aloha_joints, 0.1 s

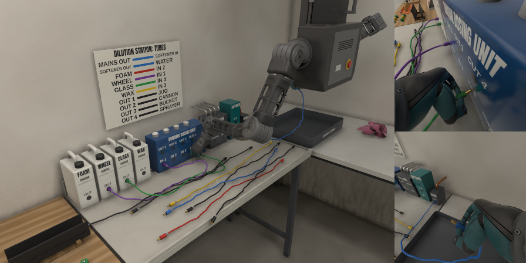R joints 38 111 -74 126 117 -25 -2, 323 -394 275, -22 41 -89, 97 10 -20, 1, tips 21 36 106, 18 59 107, 6 46 63, -10 44 56. L joints -2 30 -17 91 4 -69 122, 483 363 31, 38 -32 -87, -2 -94 34, 1, tips 19 -35 105, 19 -57 107, 6 -45 63, -10 -44 56. Torso joints 546. Base. Camera -599 1339 789, 68 -62 -39, -68 -73 -3
[-0.034, 0.526, -0.295, 1.595, 0.075, -1.202, 2.131, 0.01, 0.019, -0.035, 0.105, 0.019, -0.057, 0.107, 0.006, -0.045, 0.063, -0.010, -0.044, 0.056, 0.664, 1.942, -1.286, 2.198, 2.044, -0.439, -0.042, 0.01, 0.021, 0.036, 0.106, 0.018, 0.059, 0.107, 0.006, 0.046, 0.063, -0.010, 0.044, 0.056, 0.546, 0.000, 0.000, 0.000]

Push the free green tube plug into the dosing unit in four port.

[-0.032, 0.525, -0.295, 1.591, 0.074, -1.197, 2.129, 0.00, 0.021, -0.054, 0.095, 0.022, -0.038, 0.094, 0.006, -0.045, 0.063, -0.010, -0.043, 0.056, 0.663, 1.940, -1.284, 2.197, 2.042, -0.439, -0.039, 0.00, 0.021, 0.044, 0.102, 0.020, 0.050, 0.103, 0.006, 0.046, 0.063, -0.011, 0.043, 0.055, 0.546, 0.000, 0.000, 0.000]
